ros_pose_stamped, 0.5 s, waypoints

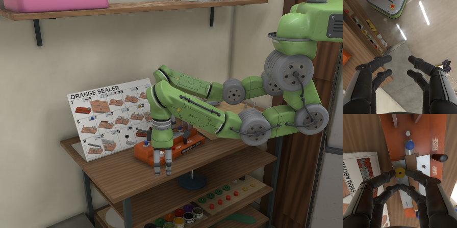R 596 -37 84, 0 0 -100, -85 52 0, 18, tips 18 -16 146, 18 19 146, -18 6 146, -18 -5 146. L 423 360 144, 0 0 -100, -43 90 0, 35, tips 18 25 147, 18 -25 147, -18 -25 147, -18 25 147. Base. Camera 30 1192 716, 37 -85 -38, -92 -39 -1
right_pose: {position: {x: 0.5965, y: -0.0366, z: 0.0838}, orientation: {x: 0.488, y: -0.873, z: -0.002, w: 0.001}}
right_gripper: {position: 0.0185}
right_thumb: {thumb_x: 0.0181, thumb_y: -0.0159, thumb_z: 0.1463}
right_index: {index_x: 0.0184, index_y: 0.0186, index_z: 0.1459}
right_middle: {middle_x: -0.0184, middle_y: 0.0061, middle_z: 0.1455}
right_ring: {ring_x: -0.0184, ring_y: -0.0052, ring_z: 0.1456}
left_pose: {position: {x: 0.4231, y: 0.3602, z: 0.1438}, orientation: {x: 0.219, y: -0.976, z: -0.001, w: 0.000}}
left_gripper: {position: 0.0346}
left_thumb: {thumb_x: 0.0184, thumb_y: 0.0254, thumb_z: 0.1466}
left_index: {index_x: 0.0184, index_y: -0.0252, index_z: 0.1468}
left_middle: {middle_x: -0.0184, middle_y: -0.0252, middle_z: 0.1468}
left_ring: {ring_x: -0.0184, ring_y: 0.0253, ring_z: 0.1468}
base: {forward: 0.0000, left: 0.0000, turn_left: 0.000}

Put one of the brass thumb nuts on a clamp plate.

right_pose: {position: {x: 0.6040, y: -0.0546, z: 0.0838}, orientation: {x: -0.095, y: -0.995, z: -0.001, w: 0.001}}
right_gripper: {position: 0.0034}
right_thumb: {thumb_x: 0.0183, thumb_y: -0.0070, thumb_z: 0.1428}
right_index: {index_x: 0.0184, index_y: 0.0066, index_z: 0.1416}
right_middle: {middle_x: -0.0184, middle_y: -0.0051, middle_z: 0.1407}
right_ring: {ring_x: -0.0184, ring_y: 0.0063, ring_z: 0.1399}
left_pose: {position: {x: 0.4229, y: 0.3603, z: 0.1438}, orientation: {x: 0.219, y: -0.976, z: -0.001, w: 0.000}}
left_gripper: {position: 0.0351}
left_thumb: {thumb_x: 0.0184, thumb_y: 0.0260, thumb_z: 0.1467}
left_index: {index_x: 0.0184, index_y: -0.0256, index_z: 0.1469}
left_middle: {middle_x: -0.0184, middle_y: -0.0256, middle_z: 0.1469}
left_ring: {ring_x: -0.0184, ring_y: 0.0256, ring_z: 0.1469}
base: {forward: -0.0001, left: -0.0001, turn_left: 0.000}
